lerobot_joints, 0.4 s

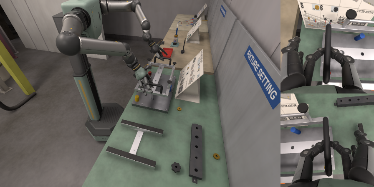R joints 94 78 -115 121 -44 -42 -136, 548 -423 208, 61 -19 -77, -28 -96 1, 0, tips 0 -8 144, 23 77 145, 0 3 144, -23 77 145. L joints 92 14 -112 91 -45 -33 -126, 664 -29 201, 61 -19 -77, -29 -96 1, 0, tips 0 8 144, 23 -78 145, 0 0 145, -23 -78 145. Torso joints 895. Base. Camera 505 -1154 772, -3 75 -66, 100 3 -2
{"right_j1.pos": 93.8, "right_j2.pos": 78.5, "right_j3.pos": -115.0, "right_j4.pos": 121.0, "right_j5.pos": -43.6, "right_j6.pos": -42.2, "right_j7.pos": -136.1, "right_grip.pos": 0, "right_thumb_x.pos": 0.0, "right_thumb_y.pos": -8.0, "right_thumb_z.pos": 144.2, "right_index_x.pos": 23.0, "right_index_y.pos": 77.4, "right_index_z.pos": 144.9, "right_middle_x.pos": 0.0, "right_middle_y.pos": 3.3, "right_middle_z.pos": 143.8, "right_ring_x.pos": -23.0, "right_ring_y.pos": 77.3, "right_ring_z.pos": 145.1, "left_j1.pos": 91.8, "left_j2.pos": 14.4, "left_j3.pos": -112.4, "left_j4.pos": 91.3, "left_j5.pos": -45.0, "left_j6.pos": -32.6, "left_j7.pos": -126.3, "left_grip.pos": 0, "left_thumb_x.pos": 0.0, "left_thumb_y.pos": 8.5, "left_thumb_z.pos": 144.3, "left_index_x.pos": 23.0, "left_index_y.pos": -77.7, "left_index_z.pos": 145.4, "left_middle_x.pos": 0.0, "left_middle_y.pos": 0.0, "left_middle_z.pos": 145.5, "left_ring_x.pos": -23.0, "left_ring_y.pos": -77.8, "left_ring_z.pos": 145.3, "t1.pos": 894.8, "forward.pos": 0.0, "left.pos": 0.0, "turn_left.pos": 0.0}

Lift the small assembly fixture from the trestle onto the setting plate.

{"right_j1.pos": 91.5, "right_j2.pos": 78.3, "right_j3.pos": -115.9, "right_j4.pos": 120.4, "right_j5.pos": -39.6, "right_j6.pos": -43.3, "right_j7.pos": -138.2, "right_grip.pos": 0, "right_thumb_x.pos": 0.0, "right_thumb_y.pos": 17.5, "right_thumb_z.pos": 128.9, "right_index_x.pos": 23.0, "right_index_y.pos": 77.5, "right_index_z.pos": 144.8, "right_middle_x.pos": 0.0, "right_middle_y.pos": -28.0, "right_middle_z.pos": 121.6, "right_ring_x.pos": -23.0, "right_ring_y.pos": 77.4, "right_ring_z.pos": 145.0, "left_j1.pos": 90.5, "left_j2.pos": 14.3, "left_j3.pos": -113.4, "left_j4.pos": 90.8, "left_j5.pos": -43.0, "left_j6.pos": -33.5, "left_j7.pos": -127.3, "left_grip.pos": 0, "left_thumb_x.pos": 0.0, "left_thumb_y.pos": -17.4, "left_thumb_z.pos": 128.6, "left_index_x.pos": 23.0, "left_index_y.pos": -78.4, "left_index_z.pos": 145.0, "left_middle_x.pos": 0.0, "left_middle_y.pos": 33.9, "left_middle_z.pos": 119.2, "left_ring_x.pos": -23.0, "left_ring_y.pos": -78.0, "left_ring_z.pos": 144.8, "t1.pos": 895.5, "forward.pos": -0.1, "left.pos": -0.1, "turn_left.pos": 0.0}
